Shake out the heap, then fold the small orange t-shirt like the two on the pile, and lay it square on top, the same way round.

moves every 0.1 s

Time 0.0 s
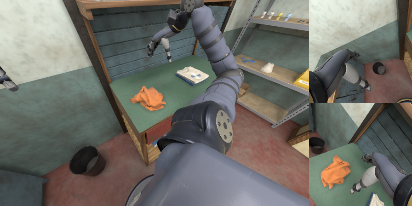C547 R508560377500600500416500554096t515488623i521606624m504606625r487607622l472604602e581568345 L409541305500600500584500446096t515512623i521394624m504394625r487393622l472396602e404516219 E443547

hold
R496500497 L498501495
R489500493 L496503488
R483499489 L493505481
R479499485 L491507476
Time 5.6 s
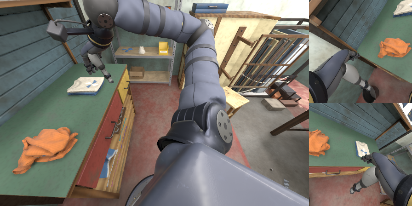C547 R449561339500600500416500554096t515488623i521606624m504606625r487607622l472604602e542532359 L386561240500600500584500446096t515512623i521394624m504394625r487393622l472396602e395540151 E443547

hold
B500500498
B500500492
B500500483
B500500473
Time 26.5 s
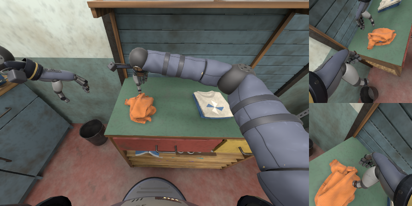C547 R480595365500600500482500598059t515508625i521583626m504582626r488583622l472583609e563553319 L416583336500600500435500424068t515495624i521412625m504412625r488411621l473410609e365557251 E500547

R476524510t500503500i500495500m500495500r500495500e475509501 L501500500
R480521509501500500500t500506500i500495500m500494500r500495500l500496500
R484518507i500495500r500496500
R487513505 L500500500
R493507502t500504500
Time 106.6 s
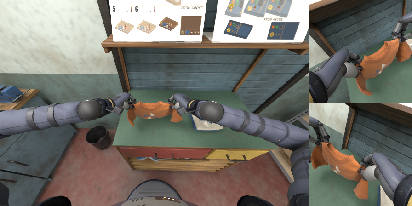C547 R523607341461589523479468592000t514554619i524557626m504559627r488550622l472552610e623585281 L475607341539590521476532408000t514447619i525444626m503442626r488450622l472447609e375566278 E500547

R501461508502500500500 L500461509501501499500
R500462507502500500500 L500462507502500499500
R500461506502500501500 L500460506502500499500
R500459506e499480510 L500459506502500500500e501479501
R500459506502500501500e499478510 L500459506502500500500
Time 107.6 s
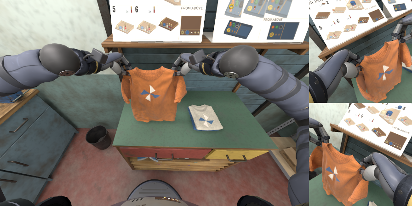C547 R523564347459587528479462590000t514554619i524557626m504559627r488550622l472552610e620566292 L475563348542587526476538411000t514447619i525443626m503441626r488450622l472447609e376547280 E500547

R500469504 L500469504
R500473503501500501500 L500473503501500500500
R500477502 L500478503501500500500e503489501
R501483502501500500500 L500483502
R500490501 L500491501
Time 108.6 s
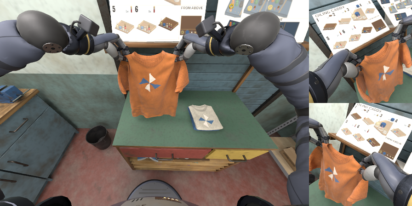C547 R523551349459586530480460589000t514554619i524557626m504559627r488550622l472552610e616560295 L475551350542586528477540411000t513447619i525443626m503441626r488450622l472447609e378541281 E500547

R500500494499500500500 L500500494499501500500
R499499463492497497500 L500499463492503503500
R497499430484494494500e504476494 L499499430484505507500
R497503416479493492500e502473496 L499502416480507509500e494485482
R498507423479493492500 L500507423480508509500e497486487
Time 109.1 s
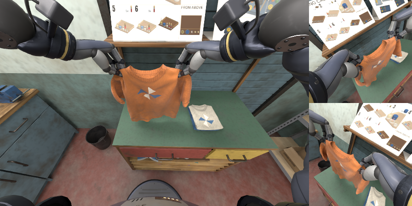C547 R522552320465594505470484594000t514554619i524557626m504559627r488550622l472552610e618552294 L474552320534594504467516407000t513447619i525443626m503441626r488450622l472447609e376538275 E500547

R499510456486495494500 L500510456487505506500
R500514494496498498500r500499500 L500514494495502502500
R500523539506502503500 L500522539506498497500
R502529576515505507500 L501529576515494493500
R504529606522508509500 L501529607521492490500e508525524
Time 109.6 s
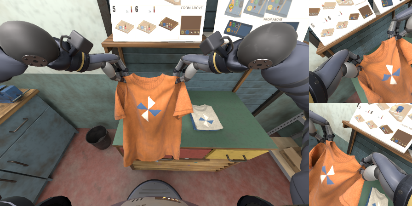C547 R522563335462591513473475593000t514554619i524557626m504559627r488549622l472552610e619559293 L475563336538592512470524408000t513447619i525443626m503441626r488450622l472447609e375542277 E500547

R504518617525509509500 L501517617524492490500e516522532
R504469577520507507500 L500469576520493492500e514503522
R502430526514505504500 L499431525514495494500e509483507
R500476497506502501500 L498476497507498498500e500496499
R499557493499500499500 L499557493499500501500e494526499
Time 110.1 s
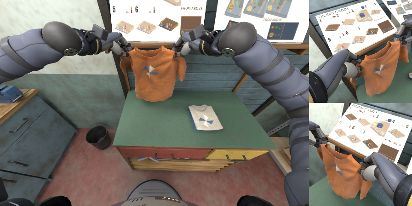C547 R523556362457582537483452586000t514554619i524557626m504559627r488549622l472552610e615564298 L475556363544582536480548415000t513447619i525444626m503441626r488450622l472447609e381544287 E500547

R500615504495499499500e513552477 L500616504495501502500e495548502
R500639509494498499500e509559472 L501639509494502502500e499559503
R500629480495498498500e509556465 L501629480495502502500e497561489
R498605441497499498500e512548455 L499605441496501502500e490556474
R497582423497500499500 L498582423497500501500e489548466
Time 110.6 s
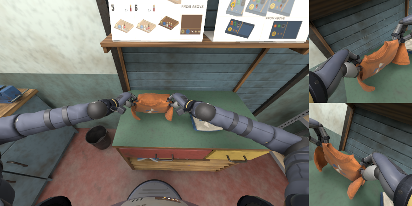C547 R523621346459587528479461590000t513554619i524557626m504559627r488549622l472552610e621592278 L475621347542587526477538411000t513447619i525443626m503441626r488450622l472447609e377573279 E500547

R497571428497502499500 L498571427497498501500e493540468
R498562444496503498500 L499561444497497502500
R499551458495503498500 L501550458496497502500
R500537465495503499500 L501538465495498502500
R500527468496503499500 L500527468496498502500
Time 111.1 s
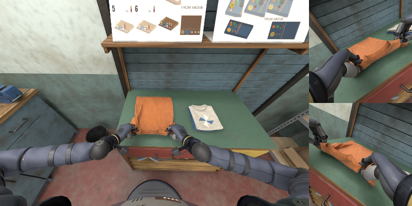C547 R522649319462589524484468593000t513554619i524557626m504559627r488549622l472552610e621607259 L474649320538590522480531407000t513447619i525443626m503441626r488450622l472447609e376590266 E500547

R499516478497502498500 L500516477497498501500
R499507491 L500507491
hold
hold
hold
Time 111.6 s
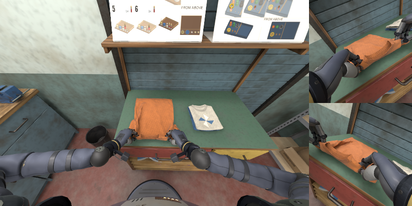C547 R522652315464590522484471594000t513554619i524557626m504559627r488549622l472552610e620609256 L474652316537590521481529406000t513447619i525443626m503441626r488450622l472447609e376593264 E500547

hold
hold
hold
hold
hold
hold
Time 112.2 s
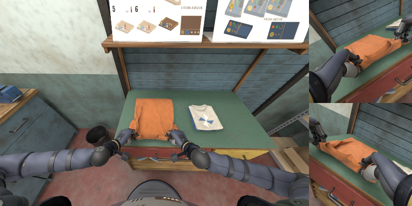C547 R522652315464590522484470594000t513554619i524557626m504559627r488549622l472552610e620609256 L474652316537590521481529406000t513447619i525443626m503441626r488450622l472447609e376593265 E500547

R500503499500501499500 L500503499500499502500
R500507498500501498500 L500507498500499503500
R499510498499501496500 L501510497499499503500e505504506
R499511497499502496500 L501511497499498504500
R499509497499501497500 L501509498500499504500
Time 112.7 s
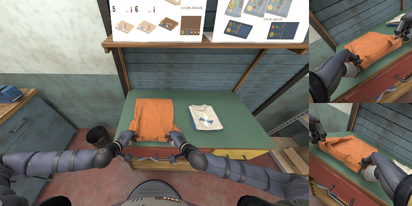C547 R522656315468592522485472595000t513554619i524557626m504559627r488549622l472552610e618612256 L474656315532592521482528406000t513447619i525443626m503441626r488450622l472447609e378595267 E500547

R500506498499501497500 L500507497500499503500
R500503499t505513493i496483493m500488494r500502500l500502500 Lt505486492i495517492m501510495r500498500l500498500
R500501498t503496502i496493497m500495497r500507500l500505500 Lt503504501i496507497m501504498r500493500l500494500
Rt502480505i497504499m500503498r500512500l500510500 L500500499t502520505i498496499m501497499r500492499l501493500
Rt502477506i497505499r500511500l500507500 Lt504523506i498495500r500492500l500491500
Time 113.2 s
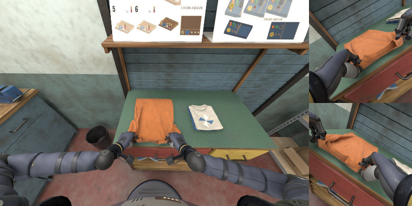C547 R522658314471593522485473595000t513549620i522559626m503560627r488556622l472557610e617613256 L474658314529593521482527405000t512451619i522443625m503440626r488444621l473442609e379597267 E500547

Rt503477505i498505499m501503498l500506500 Lt505523506i498494500m501497499r500494500
Rt501491502i499503500l500504500 Lt501509502i499497500m500499500
Rt500499500 Lt500501500r500498500
Rt500499500i501504501m500504501r500504500l500506500 Lt499501499i500497500m500497500r500495500l500495500
R500500499m500504501 Lm500496500
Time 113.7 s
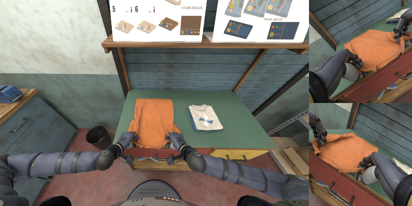C547 R522658314471593522485473595019t515530625i521564625m504564625r488564622l472565610e617613256 L474658314530593521482527405019t515471624i521437625m504437625r488437621l472435609e379597267 E500547

Ri501504500 L500500499i500497500
Ri500501500m500501500
Rt500497500i500502500m500502500r500503500l500503500 Lt500504500i500495500m500496500r500496500l500496500
Rt500496500i500503500m500504500r500504500l500504500 Li500496500
R500500499
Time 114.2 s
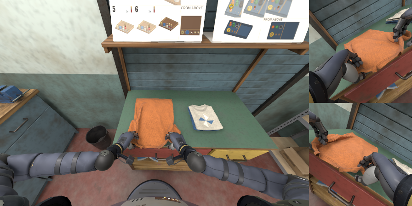C547 R522658313471593522485473595027t515526625i521568626m504568626r488569622l472571610e617613255 L474658314530593521482527405029t515475624i521431625m504431625r488431621l472428609e379597267 E500547

hold
hold
hold
Rt500497500i500503500m500502500r500503499l501503500 Lt500504500i500496500m500496500r500496500l500496500
Rt500496500i500504500m500504500r500504499l501504500 L501500499
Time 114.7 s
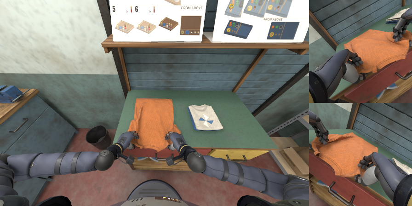C547 R522658313471593522485473595032t515523625i521570625m504571626r488571622l472573610e617613255 L474658314529593521482527405033t515477624i521429625m504429625r488429621l472427609e379597267 E500547

Rr500503500
R500500499 L500499499
hold
hold
Rt500497500i499503500m500502500r500503500l500503500 Lt500504500i500496500m500496500r500496500l500496500
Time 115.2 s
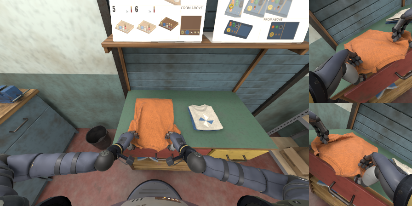C547 R522658313471593522485473595039t515520625i521574625m504574626r488574622l473576610e617613255 L474658314530593521482527405039t515480624i521426625m504426625r488426621l472424609e379597266 E500547

Rt500496500i499504500m500504500r500504500l500504500
R500499499t500497500i500502500m500502500r500502500l500502500 L500500499t500504500m500496500l500496500
R501496497499500499500t500497500i500503500m500502500r500503500l500502500e502496505 L499496497498500501500t500503500i500498500r500498500
R502491496497500498500t500497500m500502500l500502500 L499491496496500502500i500498500m500498500r500498500l500498500
R503485495495500496500 L498486496495500503500
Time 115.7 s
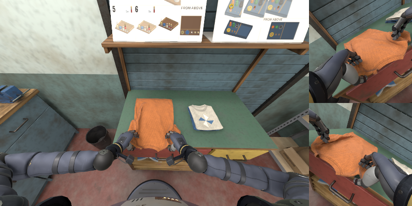C547 R523655312473594519485476596048t515515625i521579625m504579626r488579622l473581610e618612257 L474655312528595517482523404049t515485624i521421625m504421625r488421621l472418609e379595267 E500547

R504482494494500495500t500498500i500502500m500502500r500502500l500502500 L497482495494500505500t500502500i500498500m500498500r500498500l500498500
R504480495494500495500 L497480495494500506500
R504481497494500495500 L495480496495500506500
R505483501495500495500 L492482498496501505500
R508484504497499495500 L488484501497502505500
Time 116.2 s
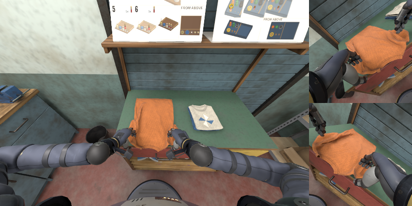C547 R526645310482598509483488598051t515514625i521580625m504580626r487581622l473583610e618609263 L470645310518598508479512403052t514487624i521420625m504419625r488419621l472417609e377589270 E500547

R514484506497498495500 L484485505498502506500
R519484509497497495500 L480485509498503506500
R524485511498496495500 L477485512498504505500
R526486512498495495500 L475485514498504505500
R527486513498495495500 L475486514498504505500
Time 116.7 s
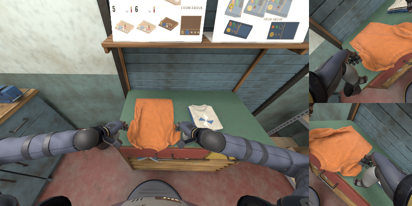C547 R538637315491600504475494597051t515514625i521580625m504580626r487581622l473583610e625597266 L458637316508600504472506404052t514487624i521420625m504419625r488419621l472417609e371577266 E500547

R527486513498496495500 L475487514498504505500
R526488512498496495500 L476488514498504504500e492479489
R523490510499496496500 L478490513498504504500
R519492508499497497500 L483492510499503503500
R514493506499498498500 L487493507499502502500
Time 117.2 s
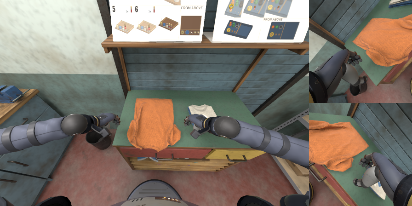C547 R551631321499600501468499595051t515514625i521580625m504580626r487581622l473583610e632585262 L446631322501600500465501406052t514487624i521420625m504419625r488419621l472417609e367568261 E500547

R507496504 L493496504
R502499501500500499500
L500500500
hold
R499500500 L500500500500501500500m500501500l500501500
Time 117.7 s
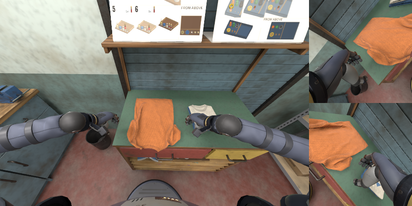C547 R552631321500600500468500595051t515514625i521580625m504580626r487581622l473583610e633583262 L445631323500600500464500407052t514487624i521420625m504419625r488419621l472417609e367567260 E500547

R493499502500497500500 L501499505501503500500
R486497504500494500500i500499500r500499500 L502498511502505500500t501499500i500501500r500501500
R480496506500493500500e491507518 L503498516502507500500
R476495507500492500500t500501500m500499500l500499500 L503497519502508500500
R473494508500490500500 L503496521503509500500
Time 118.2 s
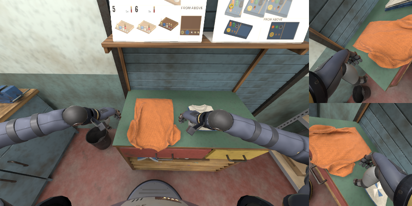C547 R542629324500600500456500590050t515514625i521579625m504580626r488580622l473582610e629587269 L446629331500600503453503412051t515486624i521421625m504420625r488420621l472418609e368567263 E500547

R471494507500489500500t500502500i500499500 L504495523504510500500t500499500l500501500
R469493508500488500500t500501500 L504495525504511500500m500501500
R466493509500488500500t500501500m500499500r500499500 L505496526504512500500m501500500r500501500
R465493509500487500500 L505496527504512500500t500495500i500503500m500501500
R465494508500487500500l500499500 L505496528504512500500t500500501i500500501m500500501
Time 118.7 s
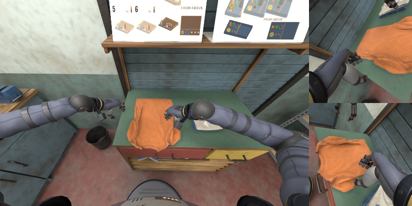C547 R524625329500600500436500577048t515515625i521579625m504578626r488579622l473582610e617592285 L449627345502599510435509424047t515483624i521422625m504421625r488421621l472419609e371568270 E500547

R465494508500487501500 L505496528504512501500t500496500i500502500m500502500
R466495507500487501500i500499500r500499500 L505497527504512501500t500501500i500501500m500501500r500501500l500501500
R467496506501488500500e476499522 L505498527504512500500i500501500e511498519
R468498505501488500500t500501500m500499500l500499500 L505498527503511501500m500501500
R468499504500488500500 L505499527503510501500
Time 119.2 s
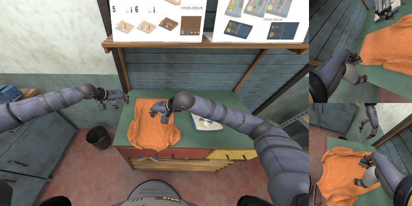C547 R505623332500600500419500559047t515516625i521578625m504578626r488578622l473580610e602593298 L452626361503599516420512441046t515484624i521423626m504422625r488422621l472420609e377568281 E500547

R468500503500489500500t500502500i500499500r500499500 L506501528504511501500r500501500l500501500
R466500502500488500500t500501500 L507502529504511502500
R465500502500487500500t500502500m500499500 L507502531503511502500t500499500i500501500
R464500502500487500500t500500499 L508503532503512502500
R463501501500487500500i500499500r500499500l500499500 L508503533504512502500r500501500l500501500
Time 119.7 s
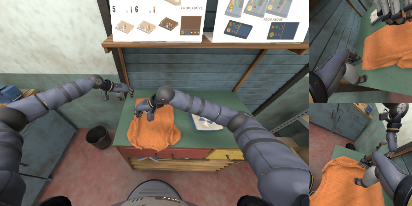C547 R486624333501600500408501538044t515517624i521577626m504577626r488578622l473580610e586593307 L456627378504598521409512461045t515483624i521423626m504423625r488422621l472420609e388572293 E500547

R464501500500487500500 L508503533504511502500m500501500
R465501500500487500500t500501500m500499499 L508503532504511502500i500501500
R467500500500488499500 L508503530504511501500t500499500
R469500500500489499500t500500501i500499500m500499500r500499500l500499500 L507503528504510501500i500501500r500501500l500501500e534502522
R472501500500490500500t500500501 L506503526503508502500m500501500
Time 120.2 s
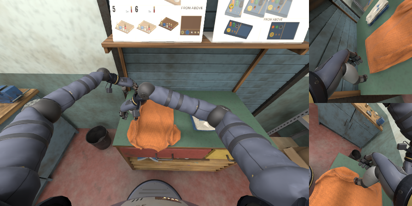C547 R467624333503600500401503515043t515517625i521576626m504576625r488576622l473579610e567591312 L460629395507596526403512481044t515482624i521424626m504424625r488424621l472422609e406576306 E500547

R475501499500491500500t500501500 L505502523503507502500i500501500
R480500499500493500500 L505501518503506501500t500499500
R485500500500495500500 L504501514502505501500
R492500500500497500500 L502501508
hold
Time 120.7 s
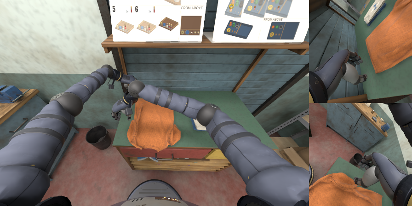C547 R459625333504600500400504505041t515519624i521575626m504575625r488576622l473578610e556590313 L462630403508596528401511490042t515482624i521425626m504425625r488424621l472422609e423576314 E500547

hold
hold
hold
hold
R500501500 L500502500
R500507500e501505501 L500507500e499507500
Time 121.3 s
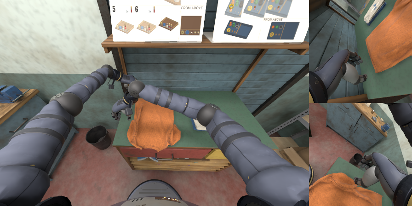C547 R459625333503600500400503505041t515519624i521575626m504575625r488576622l473578610e556590313 L462630403507596528401511490042t515482624i521425626m504425625r488424621l472422609e423576314 E500547

R500515500e501513501 L500515500e499515500
R500522500e501520500 L500522500e500521500
R500526500e501523499 L500526500e502523500
R500524500e501522499 L500523500e502522500
R500519500e500520500 L500519500e500520500
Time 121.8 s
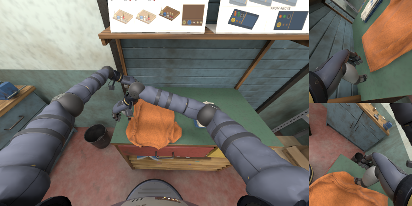C547 R459626333503600500400503505041t515519624i521575626m504575625r488576622l473578610e557590313 L462631403507596528401511490042t515482624i521425626m504425625r488424621l472422609e423576313 E500547

R500520500e500521500 L500520500e500520500
R500520500e500521500 L500521500e500521500
R500520500e501521500 L500520500e500521500
R500519500e500520500 L500519500e499520500
R500515499e500518501 L500515499e497518500
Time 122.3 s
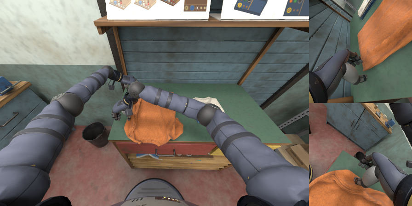C547 R459626333503600500400503505041t515519624i521575626m504575625r488576622l473578610e557590313 L462631403507596528401511490042t515482624i521425626m504425625r488424621l472422609e423576314 E500547

Re500510501 Le497510500
R500501500 L500500500
hold
hold
hold
